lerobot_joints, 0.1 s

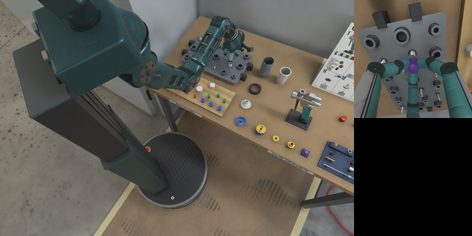R joints -22 26 90 -22 -82 -148, 549 145 79, -1 0 -100, -97 23 0, 16, tips 0 -16 152, 15 9 152, -13 8 152. Torso joints 680. Base. Camera 44 -425 981, 11 43 -90, 86 -49 -13
{"j1.pos": -21.8, "j2.pos": 25.9, "j3.pos": 89.6, "j4.pos": -21.8, "j5.pos": -81.9, "j6.pos": -148.5, "grip.pos": 11, "thumb_x.pos": 0.0, "thumb_y.pos": -15.8, "thumb_z.pos": 151.5, "index_x.pos": 14.7, "index_y.pos": 8.5, "index_z.pos": 151.5, "middle_x.pos": -13.4, "middle_y.pos": 7.7, "middle_z.pos": 151.9, "t1.pos": 680.5, "forward.pos": 0.0, "left.pos": 0.0, "turn_left.pos": 0.0}

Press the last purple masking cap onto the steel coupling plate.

{"j1.pos": -22.0, "j2.pos": 26.2, "j3.pos": 89.0, "j4.pos": -22.5, "j5.pos": -81.5, "j6.pos": -147.8, "grip.pos": 0, "thumb_x.pos": 0.0, "thumb_y.pos": -8.7, "thumb_z.pos": 148.1, "index_x.pos": 5.8, "index_y.pos": 3.1, "index_z.pos": 146.8, "middle_x.pos": -4.4, "middle_y.pos": 2.3, "middle_z.pos": 147.0, "t1.pos": 680.5, "forward.pos": -0.1, "left.pos": 0.0, "turn_left.pos": 0.0}
